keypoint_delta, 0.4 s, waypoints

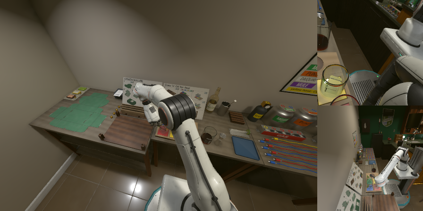R 11 657 493, 16 98 8, 51 -1 -86, 0, tips 22 55 177, 25 75 179, 9 64 89, -14 61 79, -31 60 72. Base. Camera 816, 0 69 72, 100 0 0

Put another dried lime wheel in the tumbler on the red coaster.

R501502500497501500497501500t503506498i500493498m500500500r500500500l501499500 B500500500
